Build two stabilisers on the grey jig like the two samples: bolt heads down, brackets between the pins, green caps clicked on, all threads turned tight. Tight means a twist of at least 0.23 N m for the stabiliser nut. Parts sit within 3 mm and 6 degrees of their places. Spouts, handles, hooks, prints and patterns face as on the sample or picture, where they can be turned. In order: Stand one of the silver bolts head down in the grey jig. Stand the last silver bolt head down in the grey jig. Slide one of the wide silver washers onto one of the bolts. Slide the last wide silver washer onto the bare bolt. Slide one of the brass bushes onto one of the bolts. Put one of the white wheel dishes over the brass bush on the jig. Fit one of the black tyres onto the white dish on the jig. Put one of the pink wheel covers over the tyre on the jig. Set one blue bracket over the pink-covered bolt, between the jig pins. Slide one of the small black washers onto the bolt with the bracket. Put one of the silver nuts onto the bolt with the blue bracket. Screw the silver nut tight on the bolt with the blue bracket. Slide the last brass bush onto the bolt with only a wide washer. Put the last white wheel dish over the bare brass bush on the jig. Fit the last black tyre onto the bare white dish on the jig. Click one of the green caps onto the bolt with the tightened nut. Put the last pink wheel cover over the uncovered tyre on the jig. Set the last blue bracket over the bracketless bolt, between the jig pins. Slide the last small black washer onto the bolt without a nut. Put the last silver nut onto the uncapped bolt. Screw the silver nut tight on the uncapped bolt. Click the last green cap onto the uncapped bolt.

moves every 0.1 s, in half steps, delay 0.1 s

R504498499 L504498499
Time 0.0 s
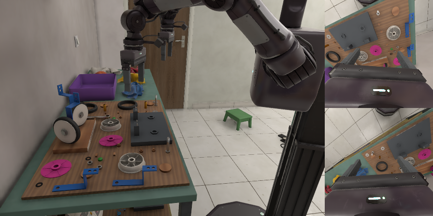C524 R508555536500600500472500404110e584481547 L478563441500600500472500404110e537485393

R504494499 L504494499
R502482500e493486495 L502480500e496484509
R502468500e491470498 L502468500e495470507
R504466499e491468498 L504466499e495470507
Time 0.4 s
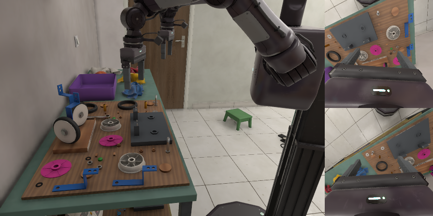C524 R508551536500600500472500404110e584477547 L478559442500600500472500404110e538481393

R506480499e493482497 L504480499e495482507
hold
hold
hold
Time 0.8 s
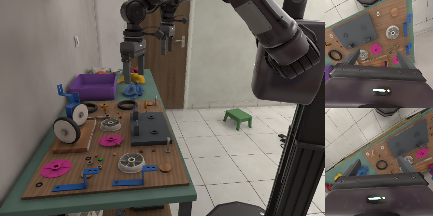C524 R508549536500600500472500404110e584475547 L478556442500600500472500404110e537478393

hold
hold
L508500499
L510508498500502500460
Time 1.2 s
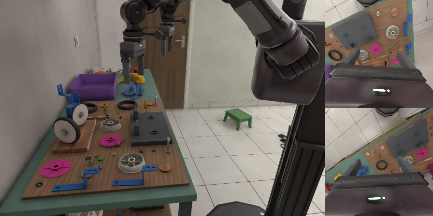C524 R508549536500600500472500404110e584475547 L478556441500600500472500404110e538478393

L518524497500506500460
L528542495500510500460
L543566492500516500500
L555584492500520500460
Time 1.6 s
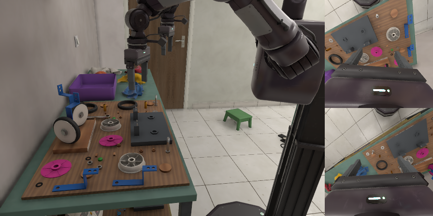C524 R508549536500600500472500404110e584475547 L484566441500600500464500407081e536481387

L563596488500522500460
L565602490500524500460e478554459
L565602490502524500460e474568462
L563598490502522500460e478564470
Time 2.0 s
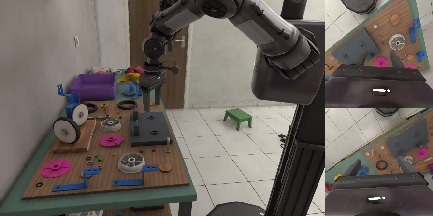C524 R508549536500600500472500404110e584475547 L498589438500600500448500415052e532493377

L557588491500520500473e480562479
L549576493500518500500
L537558493500514500500
L526538497500510500500e491528498
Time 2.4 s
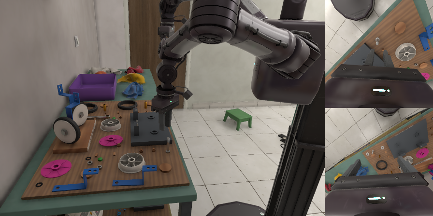C524 R508549536500600500472500404110e584475547 L508606436500600500437500423025e529503373

L518522499e493526495
L508508499e495520497
hold
hold
